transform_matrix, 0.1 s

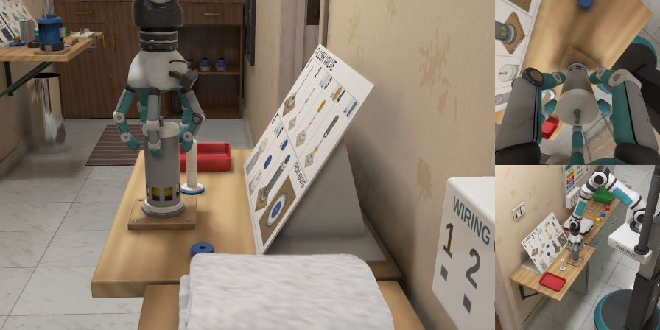R 461 193 878, 0 0 -100, -98 18 0, 71, tips 0 -44 147, 41 -13 147, 26 35 147, -26 35 147, -41 -13 146. Camera 758 -690 1157, -16 93 -33, 98 18 2
matrix: -0.176 -0.984 -0.004 0.461 -0.984 0.176 -0.004 0.193 0.005 0.004 -1.000 0.878; gripper: 0.071; thumb: 0.000 -0.044 0.147; index: 0.041 -0.013 0.147; middle: 0.026 0.035 0.147; ring: -0.026 0.035 0.147; little: -0.041 -0.013 0.146

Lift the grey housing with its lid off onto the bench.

matrix: -0.174 -0.985 -0.001 0.460 -0.985 0.174 -0.002 0.192 0.002 0.001 -1.000 0.875; little: -0.042 -0.014 0.147
